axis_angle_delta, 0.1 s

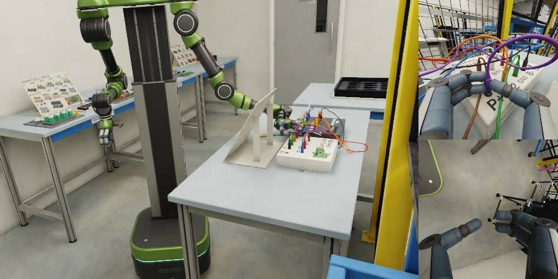R 256 -221 907, 55 1 -84, 84 0 55, 20, tips 0 -19 129, 12 18 130, -12 18 131. L 333 703 941, 93 34 -10, 34 -94 -6, 3, tips 0 10 127, 12 -11 130, -12 -10 131. Base. Camera 1785 286 1505, -93 0 -36, 3 100 -7

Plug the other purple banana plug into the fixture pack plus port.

right position: 0.0 0.1 0.0; rotation: -1.00 -0.10 0.01 0.1; gripper: 2.0; thumb: 0.0 0.0 0.0; index: 0.0 0.1 0.0; middle: 0.0 0.0 0.0
left position: 0.0 -0.2 -1.6; rotation: -0.86 0.50 0.08 0.8; gripper: 0.0; thumb: 0.0 -1.6 -1.1; index: 0.0 1.4 -0.8; middle: 0.0 1.4 -0.9
base: 0.0 0.0 0.0
